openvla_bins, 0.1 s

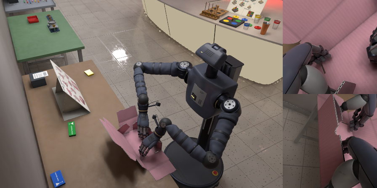R 25 253 1618, -4 77 64, 6 64 -76, 96, tips 15 -15 122, 21 106 124, 4 109 124, -13 109 121, -28 106 101. L 43 344 1489, 2 76 65, 90 -30 32, 81, tips 16 0 125, 21 -96 125, 4 -96 125, -12 -97 122, -27 -97 106. Base. Camera 2045, 3 -77 -64

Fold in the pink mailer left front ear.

128 128 128 128 128 128 255 128 128 128 128 128 128 128 128 128 128 128 128 128 128 128 134 135 119 128 127 128 220 128 128 128 128 128 128 128 128 128 128 128 128 128 128 128 128 128 128
